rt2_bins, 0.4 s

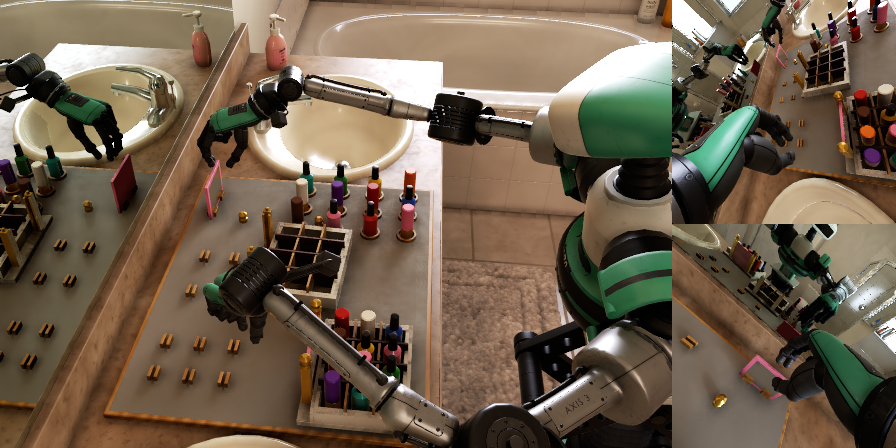R 779 -309 136, 25 6 -97, 95 18 26, 22, tips 15 29 124, 24 65 125, 7 66 125, -10 40 66, -21 39 59. L 600 197 205, 0 -1 -100, -50 87 -1, 14, tips 15 -32 124, 24 -61 125, 6 -61 126, -10 -40 66, -21 -40 59. Base. Camera 391 873 972, 10 -76 -64, -99 -12 -1

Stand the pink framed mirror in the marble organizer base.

0 145 124 124 127 128 98 197 128 128 128 128 128 128 128 128 128 128 128 128 128 128 128 128 128 128 128 128 128 218 128 128 128 128 128 128 128 128 128 128 128 128 128 128 128 128 128 128
